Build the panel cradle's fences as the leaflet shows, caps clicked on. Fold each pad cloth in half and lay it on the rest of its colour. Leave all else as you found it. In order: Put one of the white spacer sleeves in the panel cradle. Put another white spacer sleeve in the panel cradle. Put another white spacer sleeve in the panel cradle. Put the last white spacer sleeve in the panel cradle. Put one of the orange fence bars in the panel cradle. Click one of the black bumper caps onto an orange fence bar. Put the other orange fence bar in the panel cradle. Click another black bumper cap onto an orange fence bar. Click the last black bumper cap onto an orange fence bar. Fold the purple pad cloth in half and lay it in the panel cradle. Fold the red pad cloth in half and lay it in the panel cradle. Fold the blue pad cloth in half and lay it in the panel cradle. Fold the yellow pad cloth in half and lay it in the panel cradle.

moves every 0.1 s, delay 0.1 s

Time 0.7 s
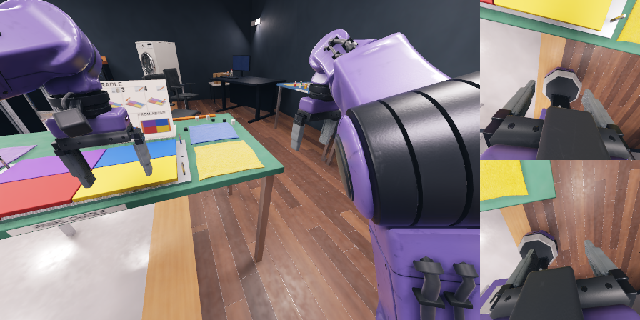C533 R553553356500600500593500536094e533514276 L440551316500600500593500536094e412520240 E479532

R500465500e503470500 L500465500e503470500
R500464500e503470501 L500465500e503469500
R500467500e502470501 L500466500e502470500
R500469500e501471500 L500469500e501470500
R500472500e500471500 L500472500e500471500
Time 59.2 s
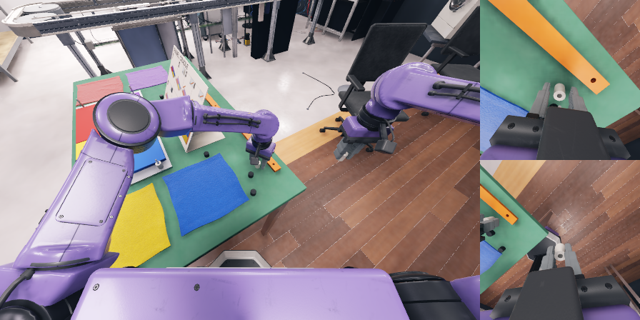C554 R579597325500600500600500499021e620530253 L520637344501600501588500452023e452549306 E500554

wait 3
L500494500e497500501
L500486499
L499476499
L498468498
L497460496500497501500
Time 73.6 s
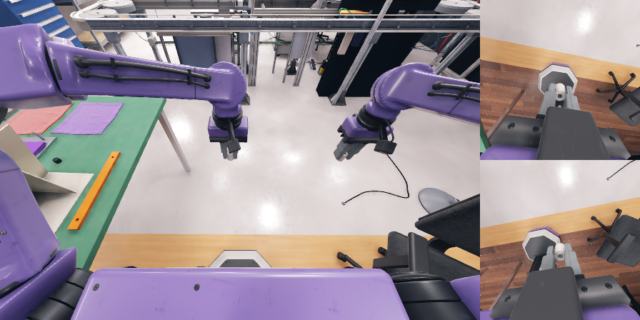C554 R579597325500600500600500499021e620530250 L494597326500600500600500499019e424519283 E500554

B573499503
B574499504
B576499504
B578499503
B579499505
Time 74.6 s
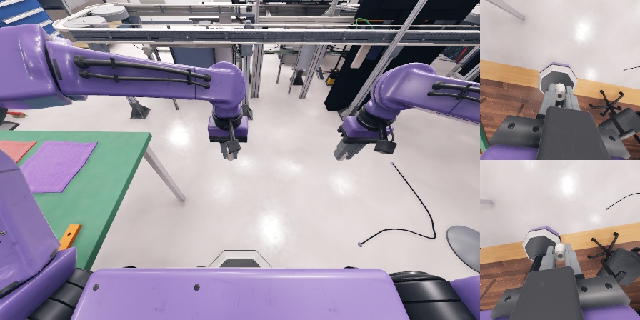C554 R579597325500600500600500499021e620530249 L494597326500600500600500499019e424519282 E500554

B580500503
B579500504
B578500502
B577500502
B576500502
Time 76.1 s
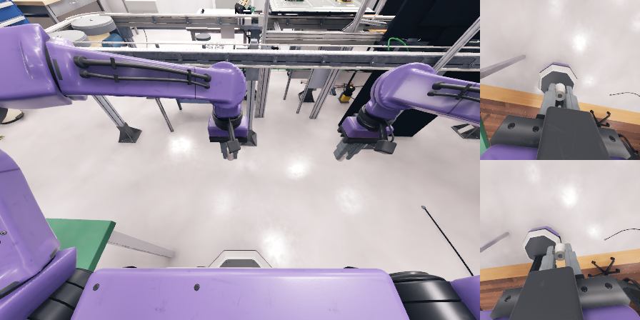C554 R579597325500600500600500499021e620530250 L494597326500600499600500499019e424519283 E500554

B541500501
B537500501
B533500501
B529500501
B524500501
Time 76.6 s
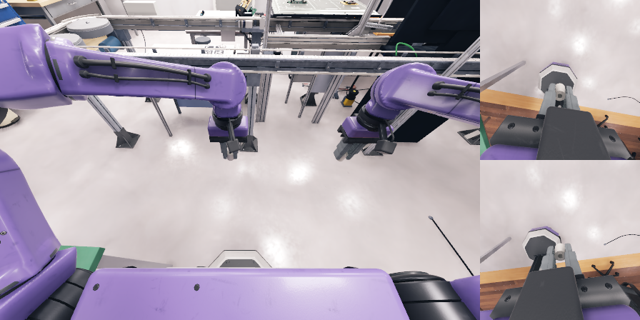C554 R579597325500600500600500499021e620530251 L494597326500600499600500499019e424519284 E500554

B519500501
B514500500
B509500499
B505500499
hold
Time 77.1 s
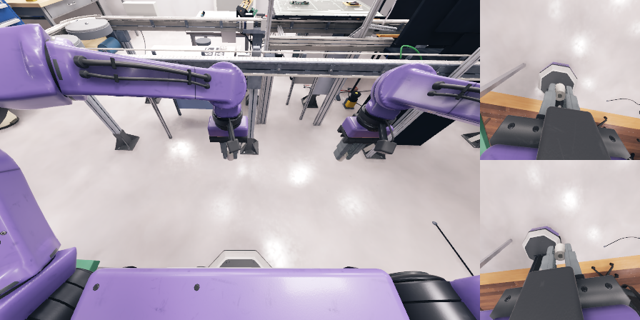C554 R579597325500600500600500499021e620530252 L494597326500600499600500499019e424519285 E500554

hold
hold
hold
hold
B502500500
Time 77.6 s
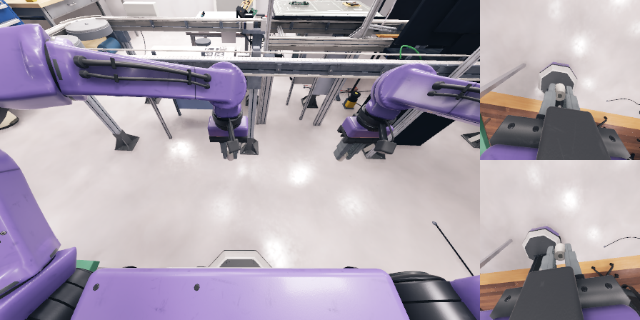C554 R579597325500600500600500499021e620530253 L494597326500600500600500499019e424519286 E500554

B512500500
B527500501
B543500501
B553500502
B555500501
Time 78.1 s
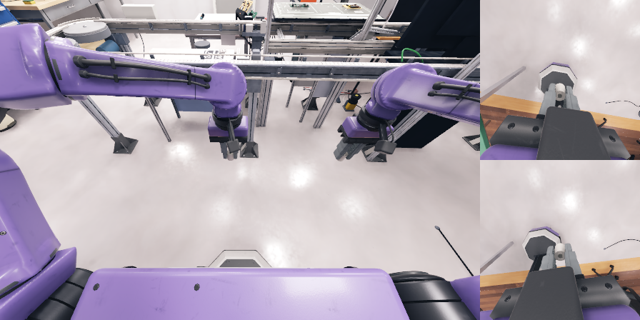C554 R579597325500600501600500499021e620530251 L494597326500600500600500499019e424519284 E500554

B549500501
B537500501
B520500501
B507500502
B505500507
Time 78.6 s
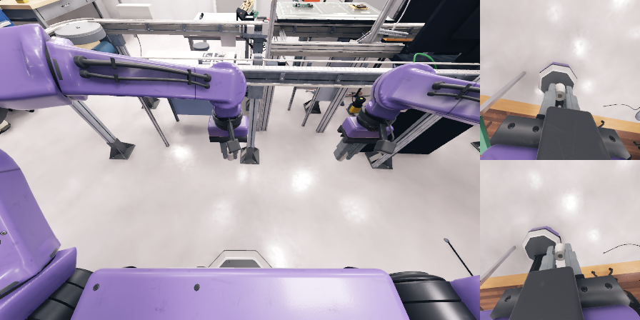C555 R579598325500600499600500499021e620530252 L494597325500600499600500499019e424519285 E500554

B510500514
B518501522
R499502505 B524501530
B530501537
B534502544
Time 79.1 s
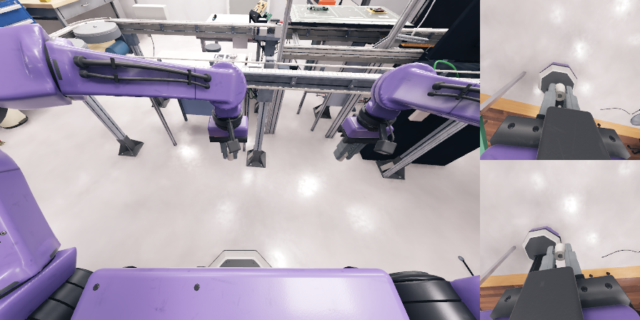C554 R579597325500600500600500499021e620530250 L494597326499600500600501499019e425519285 E500554

L499499499 B540502551
L498500500 B545503557
R498501502 B549503561
B553503567
R498500501 B557504570
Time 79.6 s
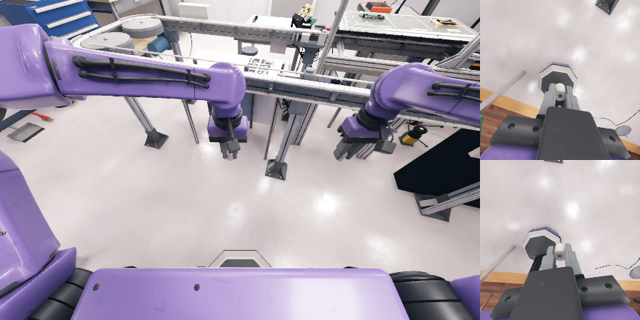C554 R579598325500600500600500499021e620530248 L494597326499600500600501499019e425519285 E500554

B561504576
B563505580
B566505582
B568506586
B569506587
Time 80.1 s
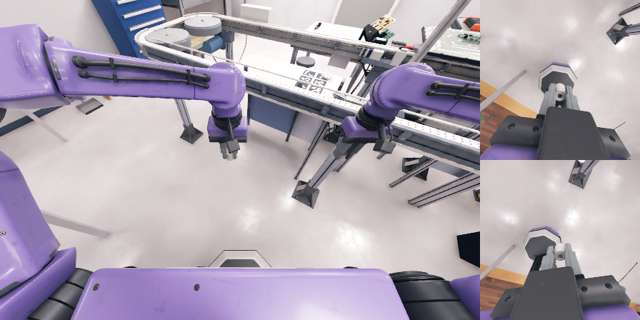C554 R579598325500600500600500499021e620530246 L494597326499600500600501499019e425519285 E500554

L498500500 B570506588
R498499500 B571506588
B571506589
B570507589
B569506587
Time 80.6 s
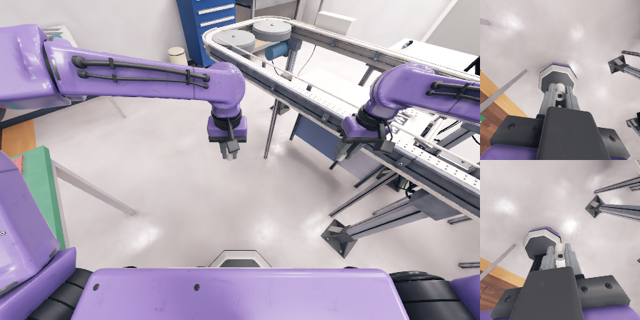C554 R579598325500600500600500499021e619530253 L494597326499600500600501499019e423519286 E500554

B568506584
B566506581
B564506581
B561505576
B558505570
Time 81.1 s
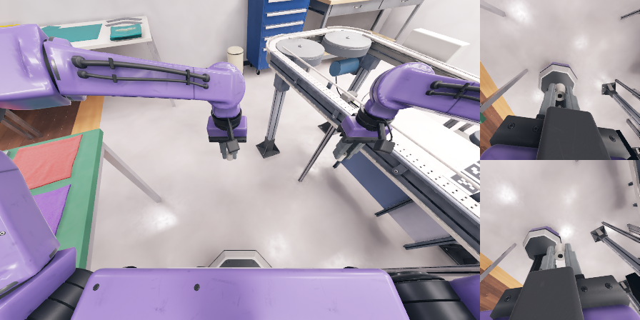C554 R579598325500600500600500499021e620530247 L494597326500600499600500499019e425519285 E500554

B554504566
R500499498 B550504561
L500499499 B545503555
B541503548
B535502541
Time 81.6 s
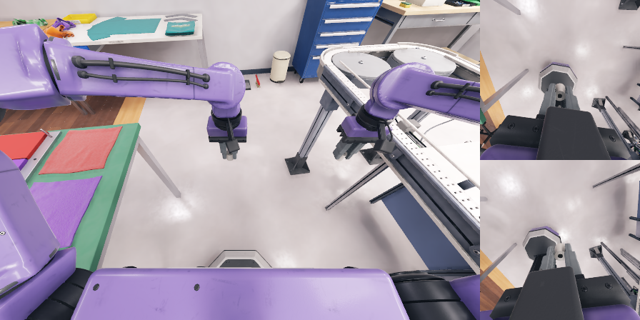C555 R579597325500600500600500499021e620530253 L494597326500600499600500499019e424519285 E500554

B530502534
R501499498 B524502527
L501499498 B519501520
B513501512
B508501506
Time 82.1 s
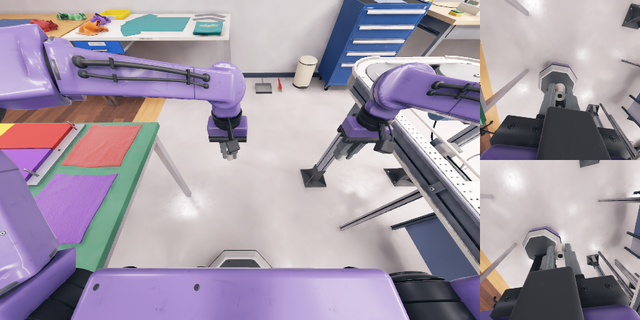C555 R579597325500600500600500499021e620530251 L494597326500600499600500499019e424519285 E500554

R501500498 B506501502
L501499499 B515501501
B530501501
B542501497
B541500491
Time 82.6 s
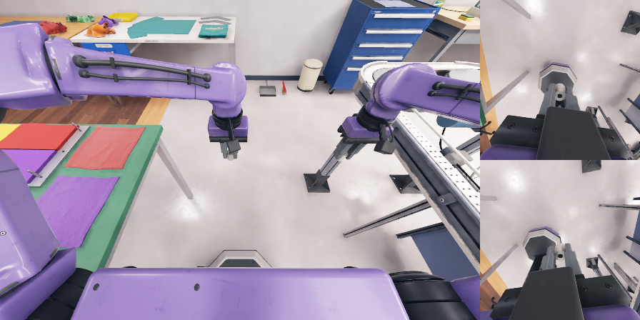C554 R579597326500600501600500499021e620530252 L494596326500600501600500499019e424519286 E500554

B529500490
B513500491
B504500499
B505500514
B511500528
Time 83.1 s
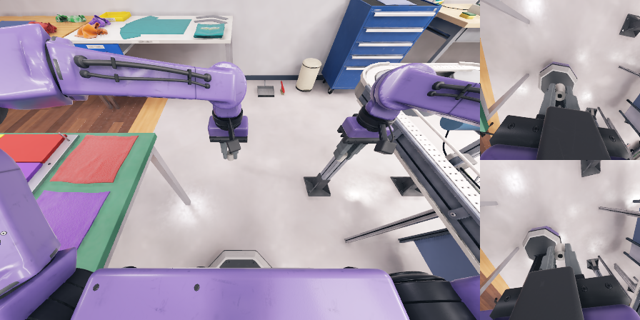C554 R579597325500600500600500499021e620530253 L494597326499600500600501499019e424519287 E500554

L497504506 B517501536
R498503507 B522501541
B526501546
L499498497 B529501552
B532501560
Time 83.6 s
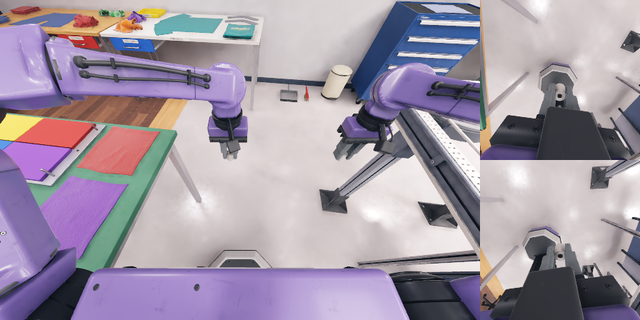C554 R579597325500600500600500499021e620530249 L494597326500600500600500499019e425519286 E500554

R499500502 B536502567
B538502573
B540502578
B541503581
R499499499 B543503585
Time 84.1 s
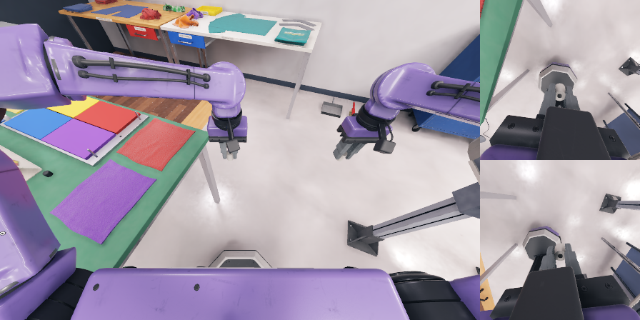C554 R579597325500600500600500499021e621530247 L494597326500600499600500499019e426519286 E500554

B543503587
B544503586
L499500500 B543503587
B542503585
B540503582
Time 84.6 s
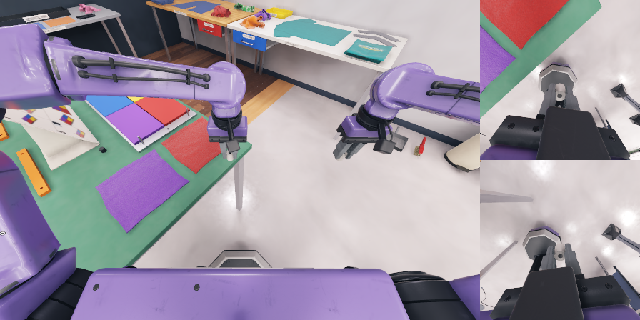C554 R579598325500600500600500499021e621530247 L494597326500600499600500499019e426519286 E500554

B539503578
B537503573
B534503567
B530502560
B526502552
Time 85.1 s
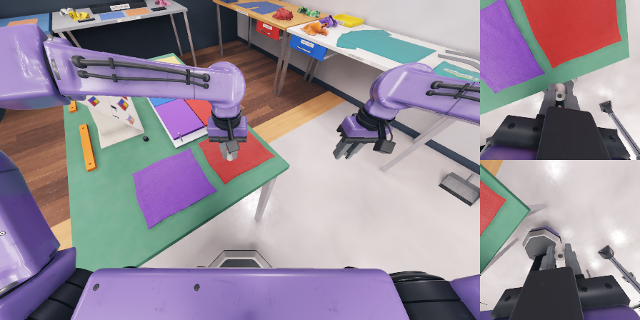C555 R579598325500600500600500499021e620530248 L494597326500600499600500499019e425519285 E500554

B522502544
R501499498 B518501536
L501500499 B514501527
B509501518
B505501510
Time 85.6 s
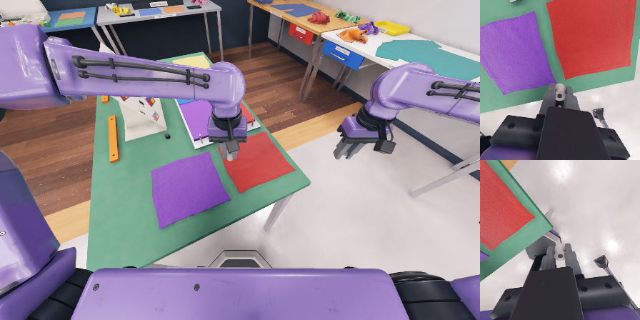C554 R579597325500600500600500499021e620530251 L494597326500600499600500499019e424519285 E500554

R501499498 L501499499
hold
hold
L500500500
hold
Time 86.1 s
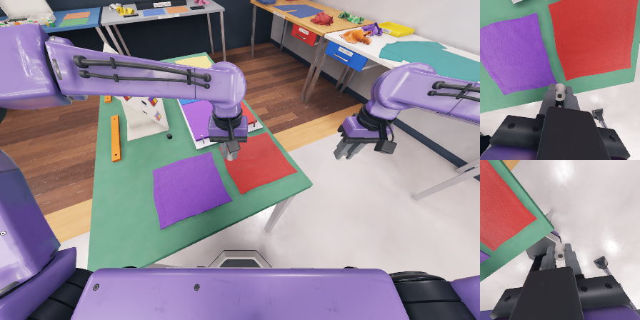C554 R579597325500600500600500499021e620530253 L494597326500600500600500499019e424519286 E500554

hold
hold
hold
B502500501
B511500505
B526500512
